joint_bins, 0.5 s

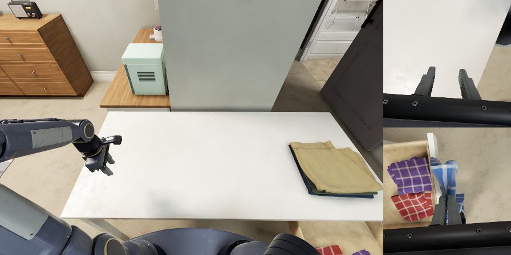R joints -38 -39 -125 79 -33 58 5, -87 -683 933, 0 0 -100, -100 1 0, 2. L joints 30 19 15 114 -27 46 -78, 384 317 961, 1 -8 -100, -99 -16 0, 40. Torso joints 566. Base. Head 0 49. Camera 49 -1 1577, 66 0 -75, 0 -100 0

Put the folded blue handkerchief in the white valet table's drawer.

127 117 124 123 122 123 124 0 128 128 128 128 128 128 128 93 128 128 128 128 128 128
